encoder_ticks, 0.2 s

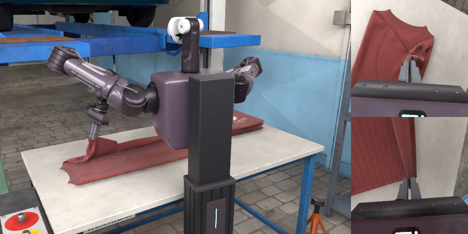R joints 107 51 -122 119 -52 -23 -126, 507 -183 62, 46 6 -88, 88 11 47, 5. L joints 137 49 -141 124 -82 10 85, 390 331 140, -2 33 -95, 92 39 11, 4. Torso joints 697. Base. Camera -1063 557 681, 87 -39 -30, -41 -91 0
3260,2624,659,3397,1453,1787,618,5,3610,2605,447,3457,1112,2161,3016,4,697,0,0,2048

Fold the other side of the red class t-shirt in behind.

3247,2637,646,3421,1479,1737,610,7,3593,2616,428,3490,1134,2141,3089,6,698,0,0,2048
